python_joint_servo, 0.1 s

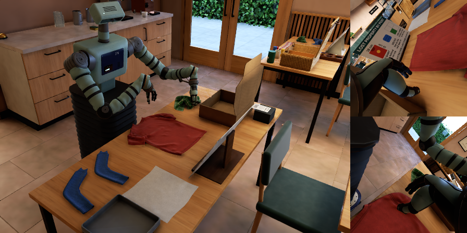R joints 46 11 -50 110 85 -100 14, 313 102 143, 0 -1 -100, -13 99 -1, 37, tips 13 15 105, 18 64 105, 4 64 105. L joints 31 35 -5 95 83 -96 6, 534 258 133, 0 0 -100, -74 67 0, 36, tips 13 -15 104, 18 -63 105, 3 -64 105. Torso joints 253. Base. Camera 1345 -1157 968, -48 72 -50, 82 57 2
right.servo_j([0.801, 0.195, -0.872, 1.913, 1.477, -1.746, 0.236])
right.gripper.move(0.037)
right.move_thumb(0.013, 0.015, 0.105)
right.move_index(0.018, 0.064, 0.105)
right.move_middle(0.004, 0.064, 0.105)
left.servo_j([0.541, 0.613, -0.086, 1.657, 1.455, -1.668, 0.101])
left.gripper.move(0.036)
left.move_thumb(0.013, -0.015, 0.104)
left.move_index(0.018, -0.063, 0.105)
left.move_middle(0.003, -0.064, 0.105)
torso.move(0.253)
base.move(0.000, 0.000, 0.000)

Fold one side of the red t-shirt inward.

right.servo_j([0.955, 0.146, -0.980, 1.783, 1.528, -1.602, 0.145])
right.move_thumb(0.013, 0.014, 0.105)
right.move_index(0.018, 0.063, 0.105)
right.move_middle(0.004, 0.065, 0.105)
left.servo_j([0.603, 0.614, -0.089, 1.556, 1.496, -1.677, 0.011])
left.move_index(0.018, -0.063, 0.106)
